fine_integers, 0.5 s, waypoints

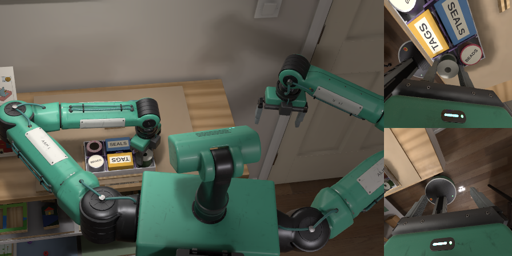R 452 -217 304, 0 0 -100, 0 -100 0, 110. L 459 167 71, -1 0 -100, 89 -46 -1, 51. Base. Camera -623 136 1570, 63 -6 -78, 3 -99 10
45185,-21705,30375,-31415,3,41,11000,45857,16711,7084,-26782,-16312,57,5067,0,0,0

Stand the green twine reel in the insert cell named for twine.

45181,-21737,30366,-31436,0,35,11000,45861,16733,5905,-26797,-16327,34,4859,-8,-18,-3
